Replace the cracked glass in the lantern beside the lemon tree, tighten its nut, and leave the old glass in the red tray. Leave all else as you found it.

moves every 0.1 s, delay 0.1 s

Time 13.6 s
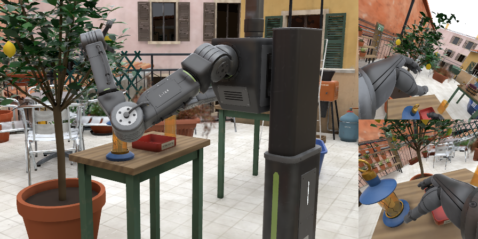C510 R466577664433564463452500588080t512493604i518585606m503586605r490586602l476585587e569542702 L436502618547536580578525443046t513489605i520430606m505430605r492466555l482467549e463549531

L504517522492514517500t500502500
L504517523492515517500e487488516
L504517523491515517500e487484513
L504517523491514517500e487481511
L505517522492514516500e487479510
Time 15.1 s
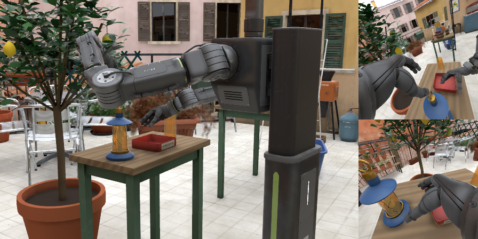C510 R466577664433564463452500588080t512493604i518585606m503586605r490586602l476585587e569542702 L439528645534591525501526403050t513492605i520430606m505429605r492466556l482467550e449525551

L505522512492514517500e496481515
L505524508492514516500e497485514
L504525505492514516500e498487512
L503525503492514516500e499491511
L503524501492513515500e499491510
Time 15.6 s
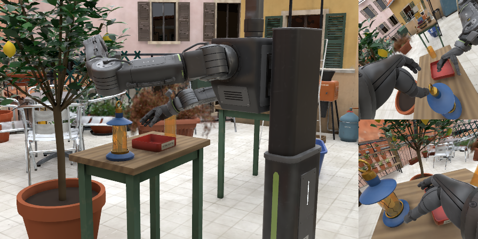C510 R466577664433564463452500588080t512493604i518585606m503586605r490586602l476585587e569542702 L440539649514599508476511404050t513492605i520430606m505429605r492466556l482467550e448519556

L503519501494510512500e499492509
L502513500496507508500e499493507
L502507500498504505500
hold
hold
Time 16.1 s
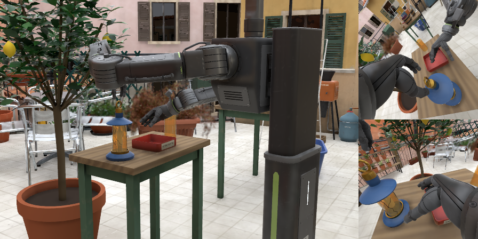C510 R466577664433564463452500588080t512493604i518585606m503586605r490586602l476585587e569542702 L440545649501600500464500407050t513492605i520430606m505429605r492466556l482467550e448516558

L501499500500500500500
hold
hold
R494503496t500503500i500498500m500497500r500497500l500499501 L502507499t500498500m500501500
R486507491i500498500 L503516499t500489499i500505499m500505499r500500499l500500499
R474514485i500499499m500497500e473508483 L503527499t500498500i500502500m500502500r500500499l501500500
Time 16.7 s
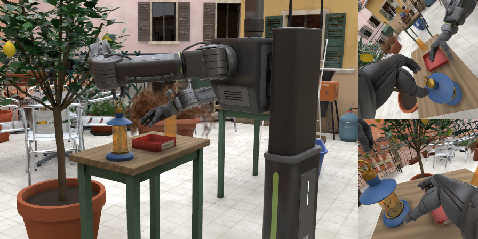C510 R466577663433564463452500588078t512494605i518584606m503585605r490585602l476585587e568542701 L440546649500600500463500407049t513492605i520430606m505429605r492466556l482467550e448516558

R466518480i500502499r500499500l500498501e465510477 L502531500t500491500i500504500m500505500
R462522478i500503498e462511472 L501529499t500503500i500499500m500500501r500500501
R461522478i500504498 L501522499
R463521479t500506501i500505499m500499500 L501512499
R467519481t500501500i500506498m500499500 L502505500m500499500
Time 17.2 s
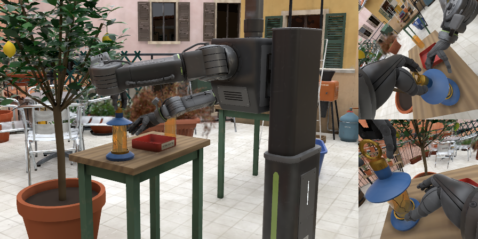C510 R450586655433564463452500588072t512496604i517580607m503582605r490583602l476583588e552548689 L440558649500600500463500407042t513487604i520432605m505433606r492466556l483467550e448522557

R474515485t500499500i500502499m500501500
R482511489i500500499m500501500
R491506494i500501499
R497503497i500503498 L502499500
R500500499e496497498
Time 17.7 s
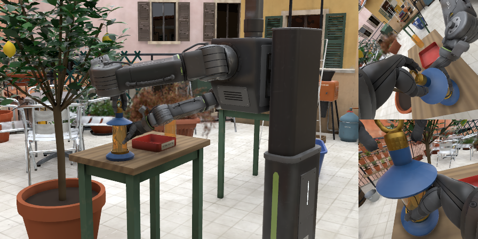C510 R440591649433564463452500588072t512496605i517579607m503582605r490583602l476583588e546550681 L440559649500600500463500407044t513489604i520432605m505432606r492466556l483467550e448522557

Rt500504500i501506498m500499500r500497500l500498501
R501499500t501512501i500502499m500497500l500497501
Rt501520501i500496501m500494500r500501500l501500500
Rt500496500i500502499m500501500r500502500l500502499
Rt500490499i501504498
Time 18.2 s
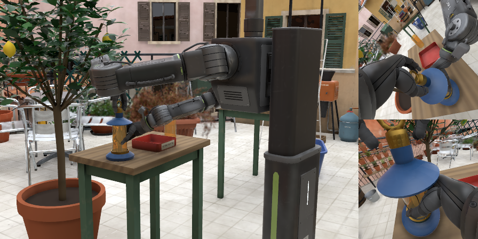C510 R440592649433564463452500588059t513507606i517578607m503579605r490582602l477582589e545549681 L440559649500600500463500407044t513489604i520432605m505432606r492466556l483467550e448522557

Rt500488498i501505497 L503498500
Rt500495499i501506496
Ri500502498
Rt500501500
Ri500499501
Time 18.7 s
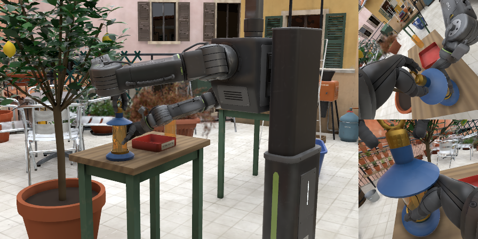C510 R440592649433564463452500588073t513497604i518583605m503582605r490582602l477582589e545549681 L441559649500600500463500407044t513489604i520432605m505432606r492466556l483467550e448522557

Ri500499501
hold
Rt500506500i500492500m500494500r500494500l500495502 Lt500494500i500506500m500506499
Rt500512500i500488500m500489500r500489500l500489503 Lt500489500i500511500m500512499
Rt500512500i500489500m500488500r500488500l500489502 Lt500488500i500512500m500512500
Rt500504500i500499500m500499500r500494500l500497500 Lt500489500i500512500m500511500
Rt500515499i500493500m500498500r500496500l500499499 Lt500500499i500499500m500500499r500500499
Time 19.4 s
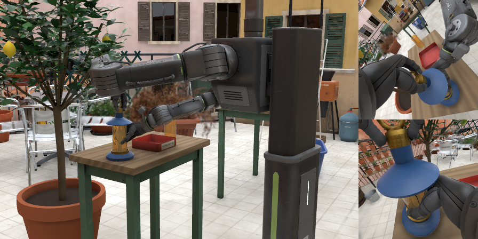C510 R440592649433564463452500588054t513506604i518573605m503573605r490571602l477570592e545549681 L441559649500600500463500407022t513478605i520445605m506442606r492466556l483467550e448522557

Rt501529495i499485499m500494499 Lt501487495i499503498m499506496r500500498l500500499
Rt503537491i499480498m500490499 Lt502477491i499508496m499511494r500500497l500500498
Rm500490498r500494499 Lt501487496i499505498m500507497
R501501501t503537489i499477496m500487498l500497500 L501500501500499500500t501487496i499505499m500509497r500500497l500500498
R501505501 L502503501500497500500t501484494i499506498m500510496l500500498
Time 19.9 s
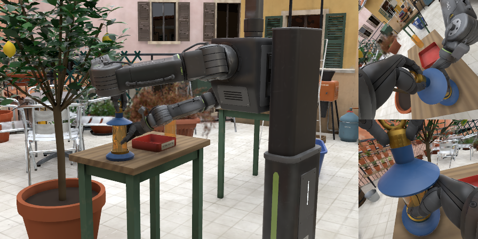C510 R440592649433564463452500588051t513509605i518572606m503573605r489570602l477570592e545549681 L441559649500600500463500407020t513476603i519445604m505442605r492466553l482467548e448522557

R501506500t502536490i499478496 L502504501500486500500t501481494i499507498m500511496r500500498
R502506500t501533491i499480497m501489498 L501504501500469500500r500500498l501500498
Rt500529494i499483498m500491499r500496500 L501503502500455500500t502480493i499506498m499511496r500500498
R501505500t499524495i499486498m500492499 L500503502500447500500t505476491i499507498m499513496r500500498l500499498
Rt497521497i499487499m500493500r500497500 L500503503500444500500t508473488i499508497m499515494r500499498
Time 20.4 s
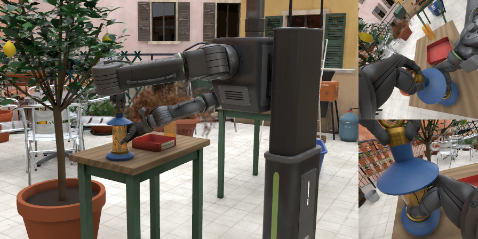C510 R440592649432564464452499588051t515509605i518571605m504572605r489569602l477567592e546550680 L441560649500600500499500400018t508476603i519448603m506442604r492467550l483467545e448521553

Rt497519497i499488499 L498503503500442500500t510472487i499508497m499516493l500499498e499497510
L498502502501452500500t510469486i498512496m498521492
Rt497522496i499487499 L499502501501469501500i498513496m498520493r499499499l500499499
Rt497529494i498484498m499491499r501496500
Rt498533493i498482498m499490499
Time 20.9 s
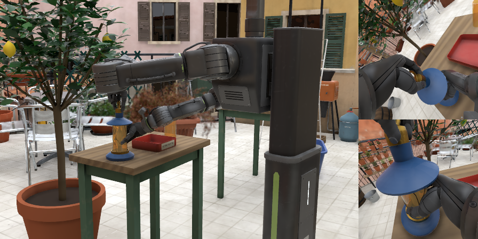C510 R440592649432564463452499588051t515508604i519571605m504572605r490569602l477567592e546550680 L441560650500600501562501421017t514475603i519447604m505444604r491465548l482465543e448520556

Rt498534492i498481498
Lt503469485m499518492r500499499
Rt497532493i499482498 L501502500t502476490i499511496m499514494
Rt497531493 L501500500t500492498i500504499m500505499r500499500
Ri498483498m500491499 L500497500499500499500t500501500i500499500m501500500r500501501
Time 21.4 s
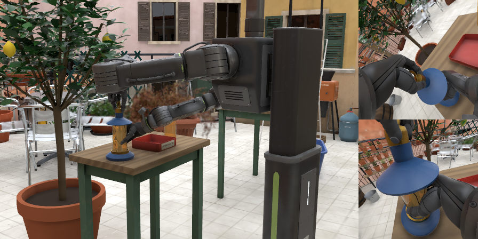C510 R440592649432564463452499588051t515508605i519571605m504572605r490569602l477567592e546550680 L441560650499600501562501422018t514475603i520447604m505443605r491464547l482465543e448520556

Rt496529494i498484498 L499495499497500497500t500501500m501499500
Rt496528494 L498493500494500495500t500501500i499498500m500498500e498486508
Rm500492499 L502490510492500494500t500501500i499498500m500498500e498477521
Ri498485499 L505488521491500494500t500506500i500495500m500495500r500500501l500501501e500473534
Rt495527495 L499490523492500494500t499513500i500488501m500490500r500501503l500500502e501474534
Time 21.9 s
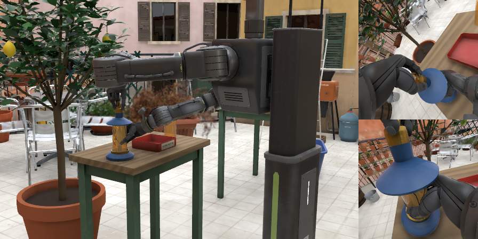C510 R440592649432564463452499588051t515508604i519571605m504572605r490569602l477567592e546550681 L441557652506600492562490422026t514479604i519443605m505439605r491465548l482465543e448514562

Re500500498 L491494519492500494500t499517500i501483501m500485500l500501503e503477530
L488497514t499514500i501486500m500488500l501502503e503484522
Rt496528494i499484498 L489498513497500498500r500499504l501502503e503489518
Rt496529494m500491499e499501498 L488499513m500498500e503490516
L484500511500500500500r500500503e503493514
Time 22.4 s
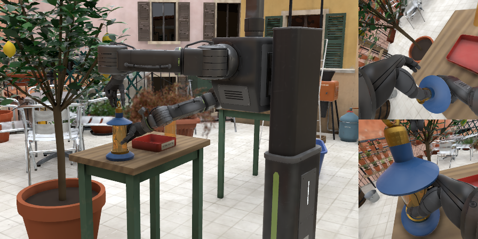C510 R440592649432564463452500588051t514508604i519571605m504572605r490569602l477567592e546550680 L438555659512598485561481423059t513497604i520425605m505424605r492466553l482467547e448508571

Rt496530494i498483498 L481499504l500500502
R501504500500500499500 L480499494
L486499484r500500501
Ri498484498 L493500478t497499501
L505500479500501500500t495499501
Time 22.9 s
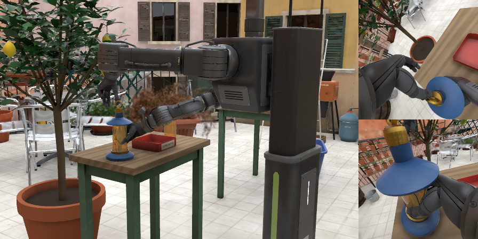C510 R440592650433564463452500588051t514508604i519571605m504572605r490569602l477567592e545550681 L431555658512598485561481423060t516497604i520425605m505424605r492466555l482468550e449506572

L515500483t494501500
L522500493
L523499503t497505499
L517499514t500506499
L509499521t503505500
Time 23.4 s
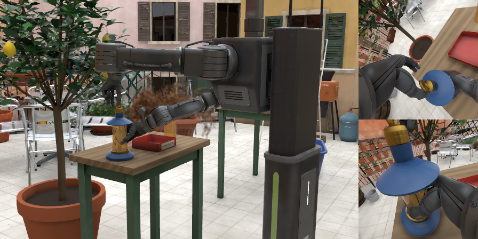C510 R440592650433564463452500588051t514508604i519571605m504572605r490569602l477567592e546550681 L437555654512598485560481423058t508495604i520425605m505424605r492466555l482468550e448506566

L498499522t505503500
L488499519t506500501
L481499509t505497501
L479500498t503496501e500500502
L483500487t500494500e498499490
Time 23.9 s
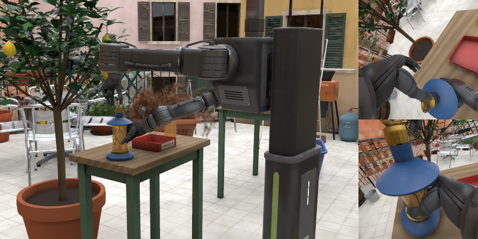C510 R440592650433564463452500588051t514508604i519571605m504572605r490569602l477567592e545550681 L434555661512598485560481423066t515503604i520425605m505424605r492466555l482468550e449507574

L490500479t498493500e497497480
L502500477t495495500
Rt495530493 L512500480500501500500t494498500
L520500489t494502500
L523500500t497505500
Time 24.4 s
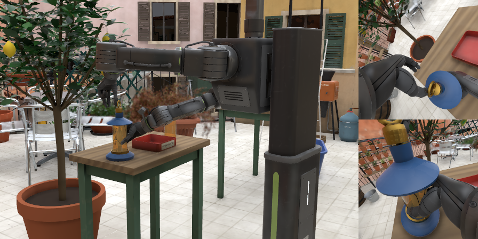C510 R440592650433564463452500588051t514508604i519571605m504572605r490569602l477567592e546550681 L434555653512598485560481422054t511491605i520425605m505424605r492466555l482468550e448506566

L519499512t500506500
L513500520t502507500
L501500523t504505500
L491500520t505502500
Rt495529494 L482499511t505498500
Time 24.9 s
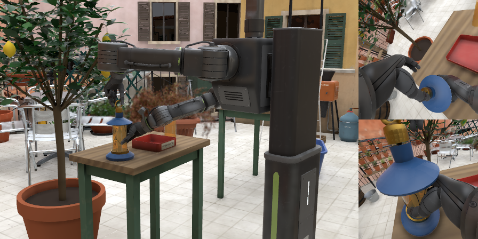C510 R440592649433564463452500588051t514508604i519571605m504572605r490569602l477567592e545550681 L437555659512598485560480422065t511502604i520425605m505424605r492466555l482468550e449506572

L479499501t504495500
L481499490t501495500
L488500481t499495500
Rt495528494i499485498m500492499 L499500478500501501500t496496500
L509500479t495498500
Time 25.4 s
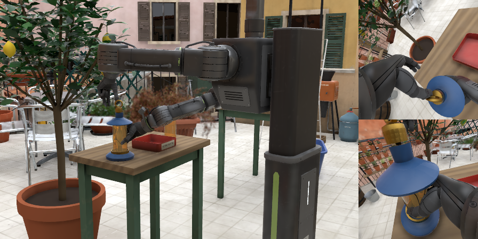C510 R440592650433564463452500588051t514508604i519571605m504572605r490569602l477567592e545550681 L431555656512598485560481422056t517493604i520425605m505424605r492466555l482468550e448507569

L518500487t494502500e498497488
Rt495527495 L523499497t496505500e500495495
L522499509t499506500
Rr501496500 L515500518t501507500
L504499522t504505500
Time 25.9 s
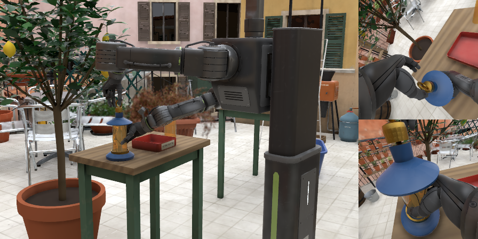C510 R440592650433564463452500588051t513508604i519571605m504572605r490569602l477567592e546550681 L437555654511598485559481422059t508496604i520425605m505424605r492466555l482468550e448505566

L493499521t505502501
Rt495528494i498484498 L484499514t505499501
Rt496529493m500491498 L479500504t504497501
Rt496530493i498483498 L480500492t502494501
L486500483t499493501
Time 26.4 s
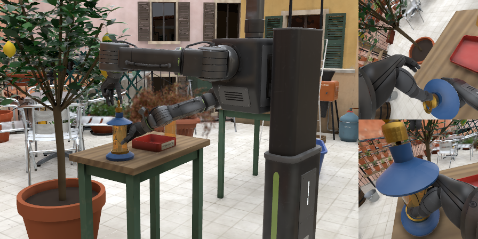C510 R440592650433564463452500588051t513508604i519571605m504572605r490569602l477567592e545550681 L433554660512598484559481422066t516503604i520425605m505424605r492466555l482468550e449506574

L496500478t496493500
Rm499491499 L506500478500501500500t494496500
L516500484t494500499
Rt496528494i498484498 L522499493t495504499
L522499506t498506499e501496506
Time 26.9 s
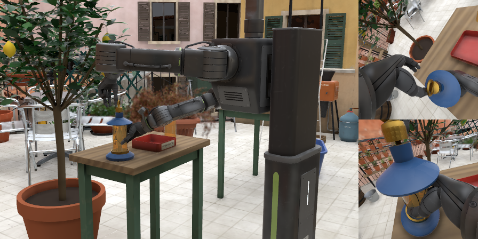C510 R440592650433564463452500588051t513508604i519571605m504572605r490569602l477567592e546550681 L433554653511598485559481422054t511491605i520425605m505424605r492466555l482468550e448506566

L517499516t500507500
L507499522t503506500
Rt496527495i499485499 L497500523t505503500
L486500516t506500501
L480500507t505498501
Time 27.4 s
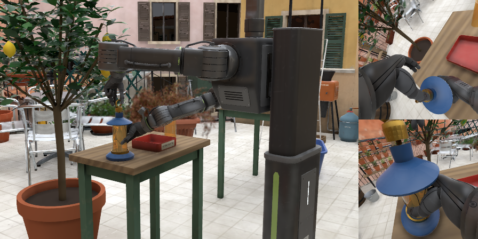C510 R440592650433564463452500588051t514508604i519571605m504572605r490569602l477567592e545550681 L436554660512598484559480421063t512500604i520425605m505424605r492466555l482468550e449506573

Rm500492499 L480500496t501497500
Rt496528494i498484498 L485499489
L492499487
Rt496529494m500491499 L496499489501501501500
Rt496530493i498483498 L494498493504501503500
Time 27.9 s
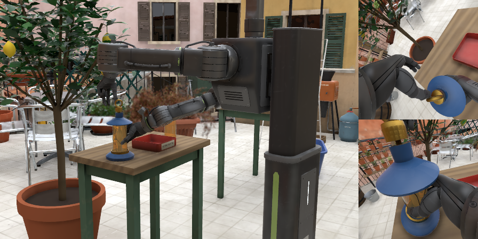C510 R440592650433564463452500588051t513508604i519571605m504572605r490569602l477567592e545550681 L430554657511598485559481421060t513497604i520425605m505424605r492466555l482468550e448506570

L491498495507500505500
L496500487507500505500
L506502477507500504500
L520504476506500504500
Rt496529494i498484498 L531505483505500504500
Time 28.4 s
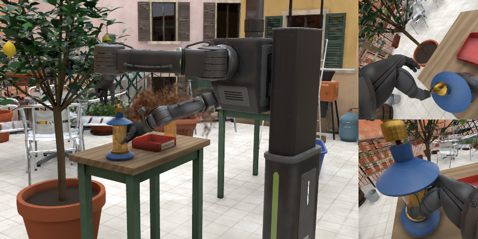C510 R440592650433564463452500588051t513508604i519571605m504572605r490569602l477567592e546550681 L430554651504600494559493420060t513497604i520425605m505424605r492466555l482468550e447508559

L533508492505500504500
Rt496528494 L527510498504500503500
L516509500503500502500
Rt496527495i499485498m500492499r500496500 L508505501
hold
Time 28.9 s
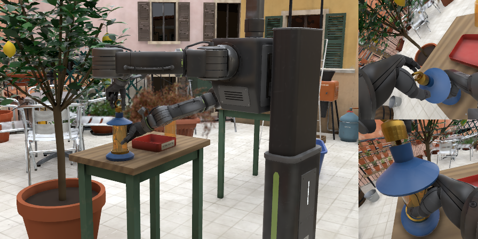C510 R440592650433564463452500588051t513508604i518571605m504572605r490569602l477567592e545550681 L440558649500600500560500420060t513497604i520425605m505424605r492466555l482468550e447510555

Rt496526495
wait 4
L500500500
hold
hold
L500500501t499493500i500507500m500506500
Lt499487500i500512500m500511500
Lt500487500i500513500m500512500
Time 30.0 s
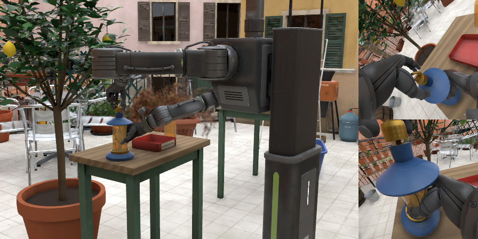C510 R440592650433564463452500588051t514508604i519571605m504572605r490569602l477567592e545550681 L440558649500600500560500420053t513494604i520429605m505428605r492466555l482468550e447510555

L501500500t500488500i500512500m500512500
Lt500490500i500512500m500512500
Lt500491500i500505500m500508500
Lt500498500i500505500m500506500
Li499502499m500501499
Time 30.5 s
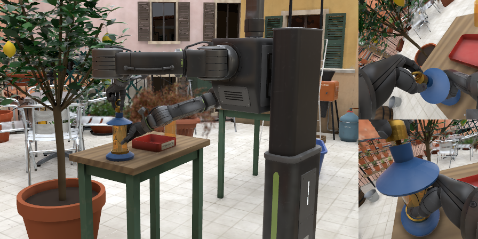C510 R440592650433564463452500588051t514508604i519571605m504572605r490569602l477567592e545550681 L440558649500600500560500420023t512479605i520444606m506444606r492466555l482468550e447510555

Lt501494498i499504499m500503498r500500498l500499499
Lt501489497i499505498m499505497l501500498
L501499500500493500500r500500497l501500498
L501499500500480500500t501489497i499507498m500506498l501500498
L501498500500472500500i499507499r500500498l500500498e500497518
